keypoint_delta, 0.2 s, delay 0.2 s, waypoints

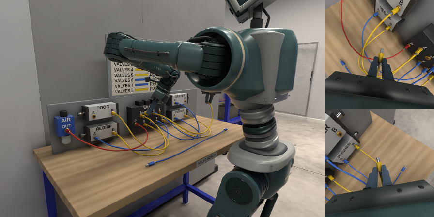R 285 210 1214, -2 87 49, 100 -1 5, 13. L -61 213 927, -49 87 8, 15 0 99, 13. Base. Camera 397, 0 21 98, 100 -1 0

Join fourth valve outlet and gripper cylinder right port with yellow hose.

R500493548478499488450500499 L529499553514500518507500547 B500500500
